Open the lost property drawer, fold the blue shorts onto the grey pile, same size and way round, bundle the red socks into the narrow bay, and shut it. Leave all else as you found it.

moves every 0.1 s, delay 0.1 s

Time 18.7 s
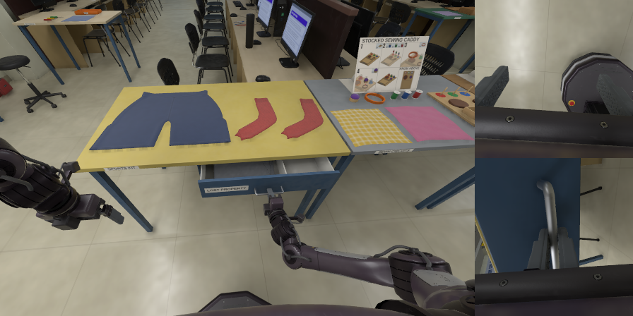C549 R537678356493530595503595470010e595611263 L404629302500600509600500508110e369552232 E495548

R502498472e508498493
R502498471
R502498472
R502498472
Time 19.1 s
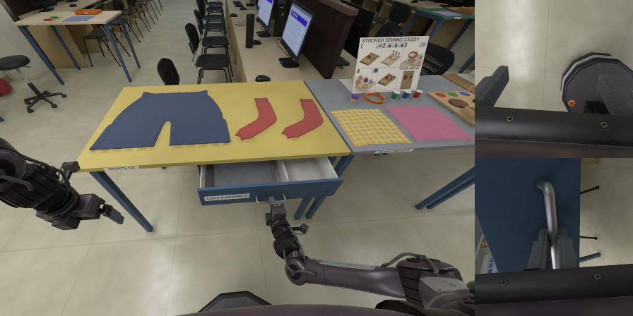C549 R537678346493530595503595470010e598611260 L404628302500600509600500508110e369552232 E495548

R502498471
R502498471
R502498472
R502498472e505498493
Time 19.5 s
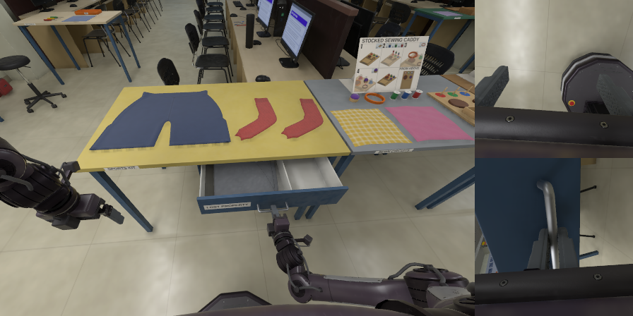C549 R538678336493530595503595470010e599611255 L404628302500600509600500508110e369552233 E495548

R502499471e504498494
R502499472
R502499477
R502499482
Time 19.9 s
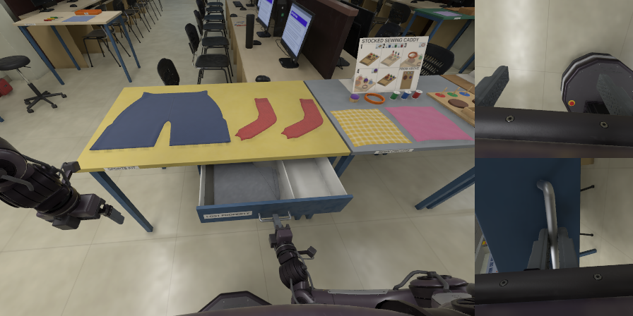C549 R539678328493530595503595470010e600611253 L404629303500600509600500508110e369552233 E495548

R501499485
R501499484e503500491
R501499483e503500488
R501499484e503500489
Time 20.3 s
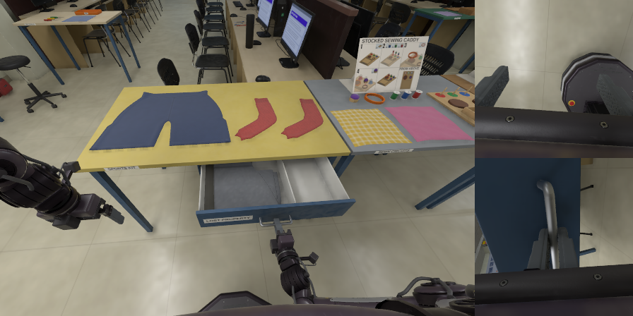C549 R539678323493530595503595470010e601612249 L404629303500600509600500508110e369552233 E495548

R501499488
hold
hold
R501499489
R501499485e503499490
